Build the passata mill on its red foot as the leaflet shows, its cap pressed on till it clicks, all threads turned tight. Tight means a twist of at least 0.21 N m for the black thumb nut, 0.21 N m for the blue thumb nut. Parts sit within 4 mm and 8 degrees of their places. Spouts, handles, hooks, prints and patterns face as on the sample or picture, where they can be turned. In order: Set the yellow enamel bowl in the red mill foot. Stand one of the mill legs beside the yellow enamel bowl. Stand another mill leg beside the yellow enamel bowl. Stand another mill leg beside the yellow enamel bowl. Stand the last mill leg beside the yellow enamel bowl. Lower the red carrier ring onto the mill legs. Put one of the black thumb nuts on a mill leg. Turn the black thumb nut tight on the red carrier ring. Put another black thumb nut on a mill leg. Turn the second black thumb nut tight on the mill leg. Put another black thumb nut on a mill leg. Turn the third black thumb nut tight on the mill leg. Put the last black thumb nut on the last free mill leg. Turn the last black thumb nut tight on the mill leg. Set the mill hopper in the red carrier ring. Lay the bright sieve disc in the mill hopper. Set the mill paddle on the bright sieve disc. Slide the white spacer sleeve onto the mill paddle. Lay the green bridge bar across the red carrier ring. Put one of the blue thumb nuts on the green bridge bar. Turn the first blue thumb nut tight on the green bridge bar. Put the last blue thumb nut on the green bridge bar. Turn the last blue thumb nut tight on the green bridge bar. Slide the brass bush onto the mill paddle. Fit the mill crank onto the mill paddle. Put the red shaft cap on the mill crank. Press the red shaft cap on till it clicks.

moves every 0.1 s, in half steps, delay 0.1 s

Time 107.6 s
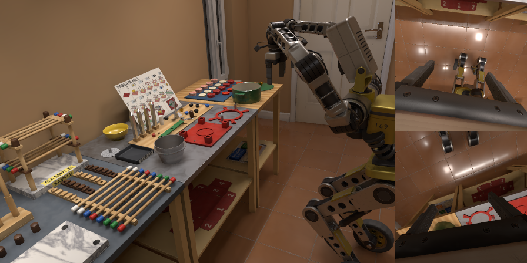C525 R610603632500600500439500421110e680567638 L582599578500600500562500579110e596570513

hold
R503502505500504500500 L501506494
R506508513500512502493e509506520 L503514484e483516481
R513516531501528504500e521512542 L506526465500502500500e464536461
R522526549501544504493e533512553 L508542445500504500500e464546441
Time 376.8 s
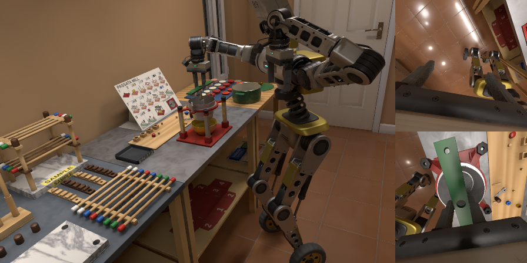C525 R496611613499600499413500550032e514570681 L567580500500600500478500598110e618560463

hold
R500500500
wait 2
R502502500
R502508500502500498500
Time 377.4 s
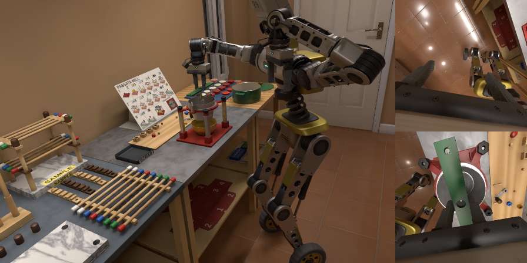C525 R496612613499600499413500550032e515571682 L567580500500600500478500598110e618560463

R500516500
R500522500
R500528500
R500532500
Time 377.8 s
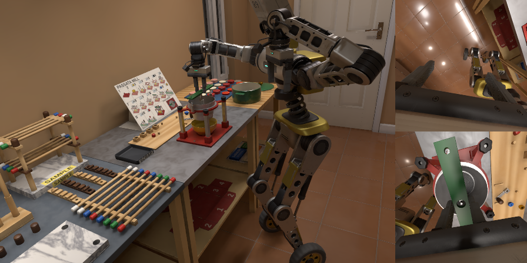C525 R496616613500600500413500550032e514572681 L567580500500600500478500598110e618560463

R500528500
R500520500
R502510500
hold
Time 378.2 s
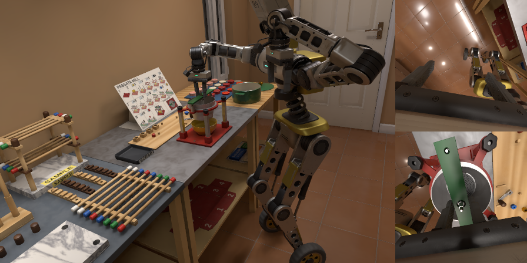C525 R496622613500600500413500550032e514575682 L567580500500600500478500598110e618560463

hold
R498506500
R498512500e500500500
R498514500e500498500
R498510500
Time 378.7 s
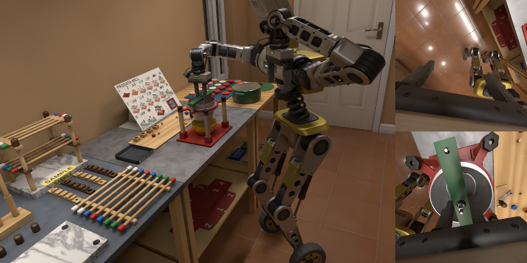C525 R496624613500600500413500550032e514575682 L567580500500600500478500598110e618560463

R500506500
R500502500
hold
hold
R500502500500500500511
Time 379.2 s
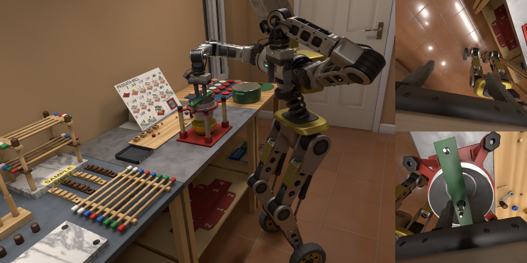C525 R496625613500600500413500550032e514575682 L567580500500600500478500598110e618559463

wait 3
R500500500
hold
hold
R500486500
R500472502
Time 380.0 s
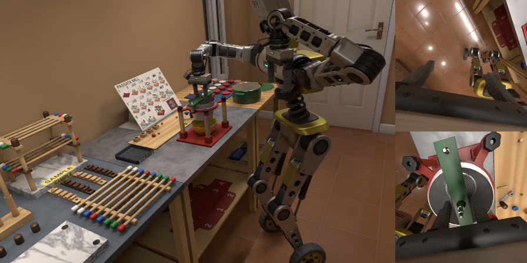C525 R496625613500600500413500550043e514576682 L567580500500600500478500598110e618559463

R500462510500498500500
R502458525500494500500
R504464556500492500500
R505476584500492500500
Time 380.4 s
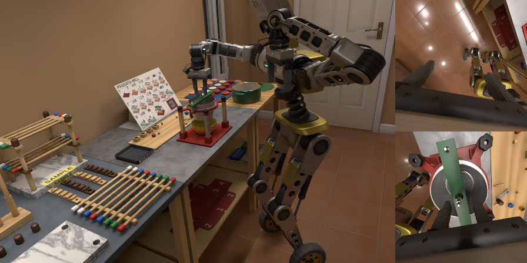C525 R496618615500600500412500548043e516573684 L567580500500600500478500598110e618559463

R506488599500492500500
R508496603500492498500
R506504603500492498500
R506512603500492500500
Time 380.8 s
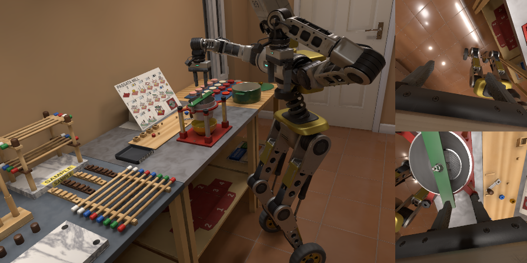C525 R497614636500600500410500543043e530576698 L567580500500600500478500598110e618560463

R508520601502492500500
R506526601502492500497
R505534596500492500500
R505542594500492500500
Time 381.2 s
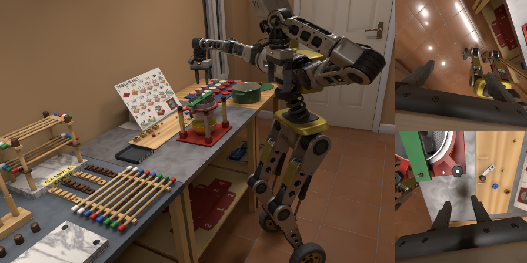C525 R498617656500600500407500538043e548582708 L567580500500600500478500598110e618560463

R506550591502492500500e566520516
R507556587502492500500e557520510 Le500504500
R505562582500492500500e553512508
R504566580500492500500e544506504
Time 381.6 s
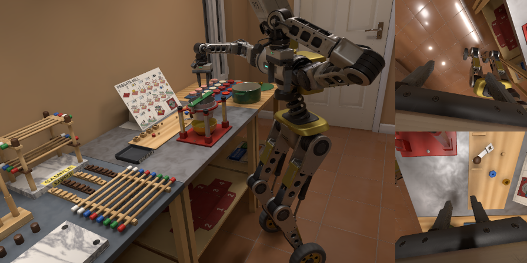C525 R500628677500600500405500532040e563586712 L567581500500600500478500598110e618560463

R504568578500492500500
R503568576500492500500
R505570576502492500500
R506572570502492502500
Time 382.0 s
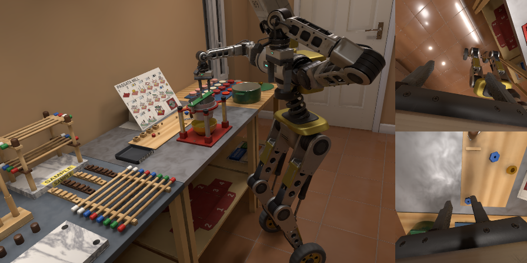C525 R500644697501600499403501525040e570586713 L567580500500600500478500598110e618560463

R504572556500492502500
R503570539500494500500e492508499
R500554520e486504499
R499534506e488498500
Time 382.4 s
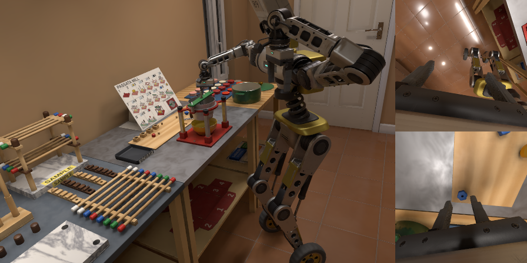C525 R502661709500600500402500520040e571587713 L567581500500600500478500598110e618560463

R500516498e496500499
R500504498
hold
R500500500500498500500
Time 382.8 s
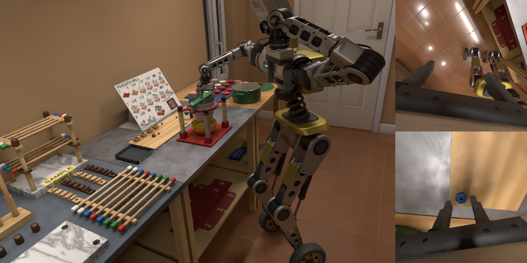C525 R501665710500600500402500520040e569586713 L567580500500600500478500598110e618560463

hold
R500498500500500500500
R500502500
R500512500
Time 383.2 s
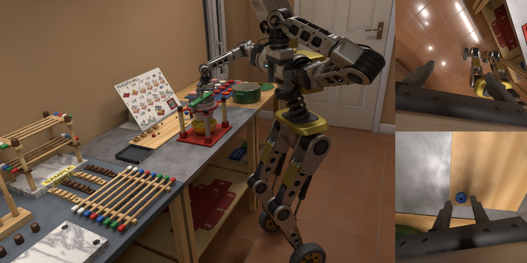C525 R501665710500600500402500519040e569586713 L567580500500600500478500598110e618560463

R500524500500498500500
R500528498500496500500
R498526500500496500500
R500518500
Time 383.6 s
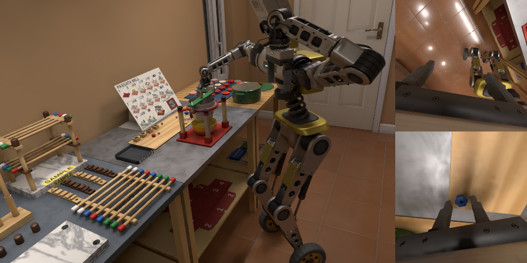C525 R501669710500600500402500518040e568586713 L567580500500600500478500598110e618560463

R500508500
hold
hold
R500500500500500500460
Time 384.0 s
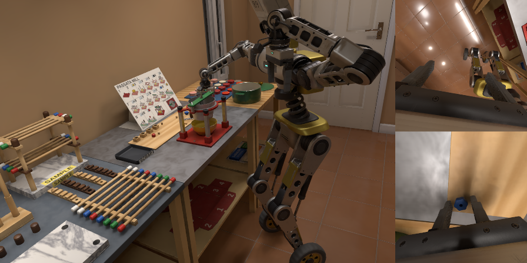C525 R501672710500600500401500517040e566586713 L567580500500600500478500598110e618560463

hold
hold
hold
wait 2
R500488500
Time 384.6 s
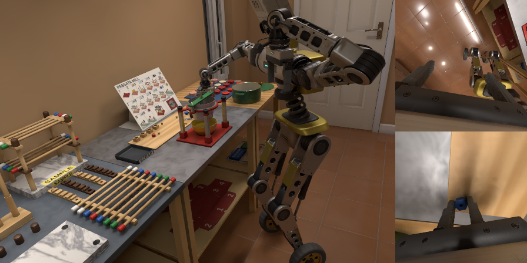C525 R501672710500600500401500517027e566586713 L567580500500600500478500598110e618560463

R501472496500494500500
R501452484500478500500
R503436470500462500500
R505430448500452500500e520502502
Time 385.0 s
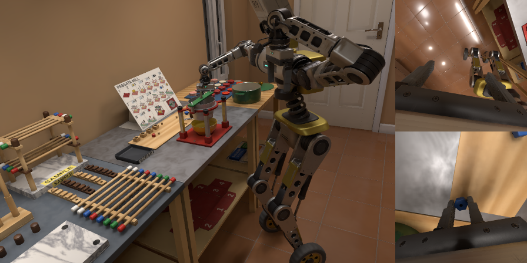C525 R501666708500600500400500509027e569586713 L567580500500600500478500598110e618560463

R507430430500446500500e512504500
R506432422500444500500e500502500
R505436418498446500500e490504498
R507438416498446498500
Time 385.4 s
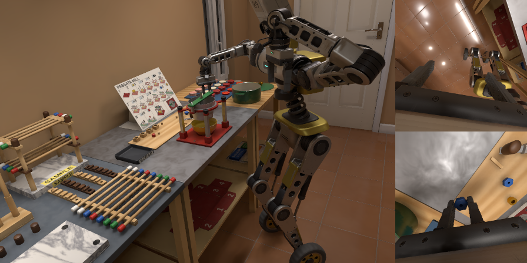C525 R503650694499600500405499470027e572586713 L567580500500600500478500598110e618560463

R505438418500446498500
R507438418500446500500
R507436418498446500500
R507436418498446498500
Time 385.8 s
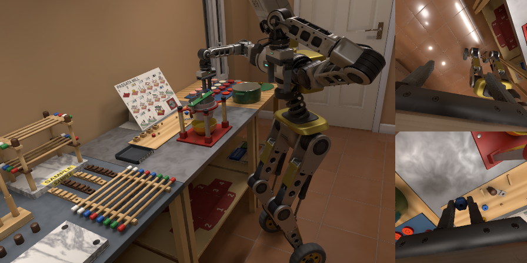C525 R504634674499600500429500429027e566586713 L567581500500600500478500598110e618559463

R505438418500446500500
R507438418500446500500
R507438418500444500500
R507438418500444500500
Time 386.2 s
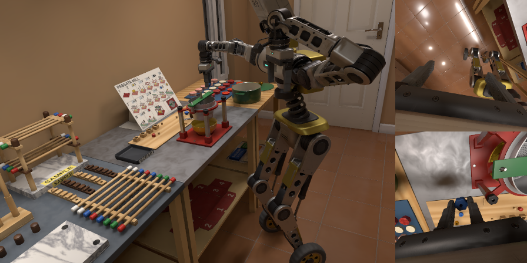C525 R506620655500600500465500406027e553583710 L567580500500600500478500598110e618559463

R507440418498446498500
R506450422498444498500
R505468430500444500500
R504500456500456500500
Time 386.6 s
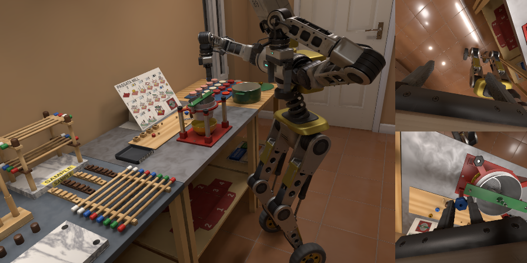C525 R508608638500600500508500400027e535576702 L567580500500600500478500598110e618559463

R502526480498472500500
R499534494498488500500
R500530500
R500518500500500500500
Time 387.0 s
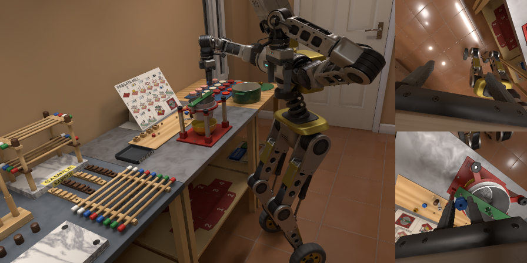C525 R508613633500600500526500403027e531576699 L567580500500600500478500598110e618559463

hold
hold
hold
R500504502
R500510502
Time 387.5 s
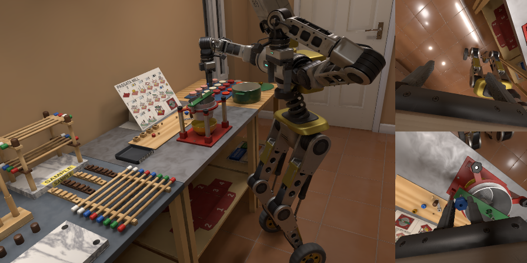C525 R508614633500600500526500403027e531577699 L567580500500600500478500598110e618559463

R500518500
R500524500
R500526500
R500524500
